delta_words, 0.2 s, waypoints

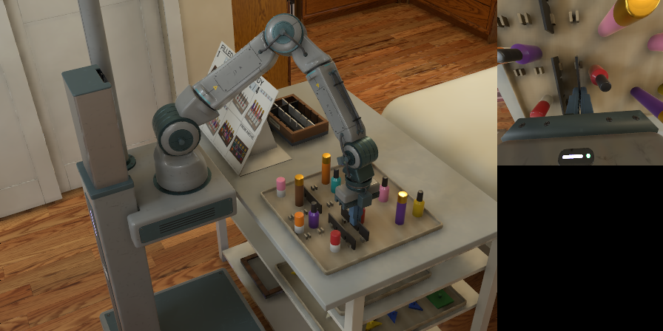R 231 1110 1256, -1 100 0, 90 1 44, 3. Camera 1161, -3 59 81, 100 5 0

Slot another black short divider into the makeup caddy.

R right 2 up 86 away 20 ccw 7 close 3
